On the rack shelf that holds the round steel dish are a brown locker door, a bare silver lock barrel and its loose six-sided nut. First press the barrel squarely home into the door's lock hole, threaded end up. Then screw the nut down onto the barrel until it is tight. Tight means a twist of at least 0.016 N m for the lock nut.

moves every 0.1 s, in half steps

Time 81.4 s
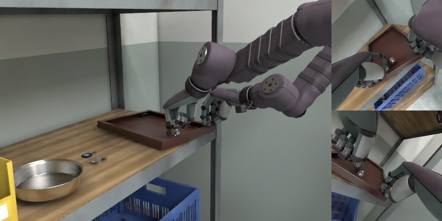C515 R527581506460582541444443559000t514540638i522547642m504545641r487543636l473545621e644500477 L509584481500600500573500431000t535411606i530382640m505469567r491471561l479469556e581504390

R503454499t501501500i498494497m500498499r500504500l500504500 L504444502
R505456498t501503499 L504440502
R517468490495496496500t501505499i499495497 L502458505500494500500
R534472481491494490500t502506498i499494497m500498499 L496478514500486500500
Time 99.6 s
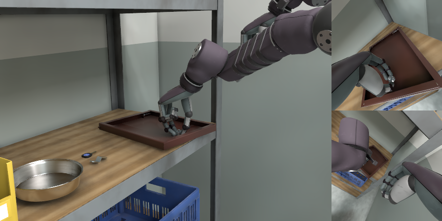C515 R561539504500600500416500554000t514538638i522547641m504545640r487547636l473549621e677495492 L504585497500600499578499437013t515474639i524445640m506448640r491466562l478467556e573511402

L503500499502596501500
L503500499502596501500r500499499l500499499e426564459
L503500497500598500500
L504500495501606498500
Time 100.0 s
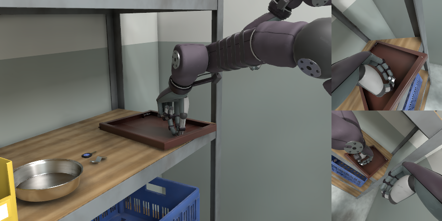C515 R561539504500600500416500554000t514538638i522547641m504545640r487547636l473549621e677495492 L504585497499600500537500407012t516474639i524445641m506448640r491465560l478466555e562520395

L502500494501610498500
L502500494503584499500t500499500i500501500m500501500
Lt500501500i500499500m500499500
Lt500503500i500497500m500496500
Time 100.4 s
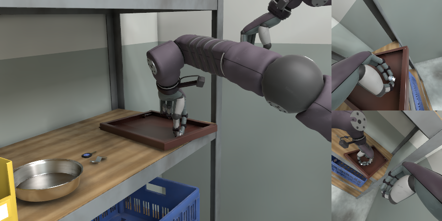C515 R561539504500600500416500554000t514538638i522547641m504545640r487547636l473549621e677495492 L505585497499600501481500402012t515474639i524444641m506449640r491465560l478466555e551533397

Lt500505500i500496500m500494500
Lt500507501i500492500m500489501r500502504l500502503
Lt500507501i499492500r500502506l500502505
Lt500506501i499494500r500501507l500502505
